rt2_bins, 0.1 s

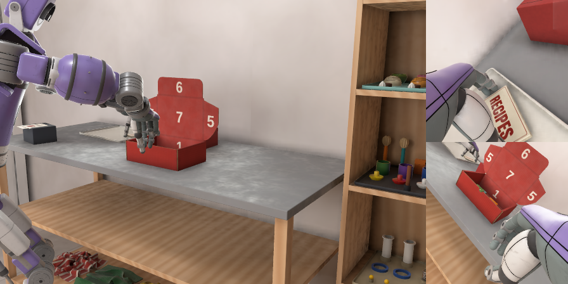R 404 -401 153, 9 15 -99, 52 84 17, 24, tips 15 27 124, 24 67 125, 6 66 125, -10 41 66. L 536 476 17, 2 0 -100, -97 -25 -2, 96, tips 15 11 123, 23 -105 124, 6 -107 125, -10 -40 66. Base. Camera 167 -1618 433, 34 92 -21, 94 -34 1

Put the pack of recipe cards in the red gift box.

0 128 128 128 128 128 128 193 128 128 128 128 128 128 128 128 128 128 128 128 128 128 128 128 128 128 27 128 128 128 128 128 128 128 128 128 128 128 128 128 128 128
